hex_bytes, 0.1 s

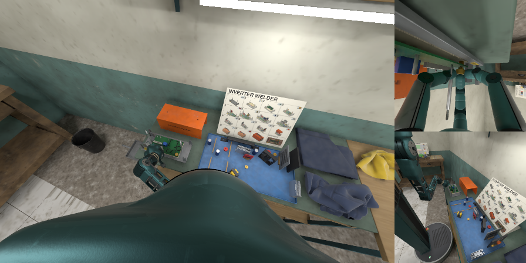R -283 716 354, -48 55 68, -88 -34 -34, 9, tips 0 -17 151, 15 9 150, 3 -2 143. Base. Camera 764, 0 84 54, 100 0 0

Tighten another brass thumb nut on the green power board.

800800800800800800E9A8007E98048208108097E880C80B800800800
